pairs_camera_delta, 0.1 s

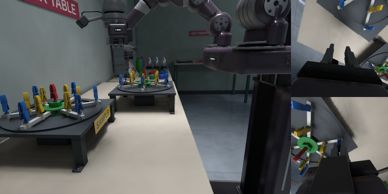R -117 -143 997, 3 96 27, -83 -13 54, 11. L -82 -83 523, 4 96 27, -29 -25 92, 36. Base. Camera 291, -3 -96 -27

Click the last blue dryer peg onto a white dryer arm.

R: position x=+1 y=+12 z=+3 rotation rx=+0.0 ry=-0.1 rz=+0.1 grip=-11 | L: position x=+0 y=+0 z=+0 | base forward=+0 left=+0 turn_left=+0.0
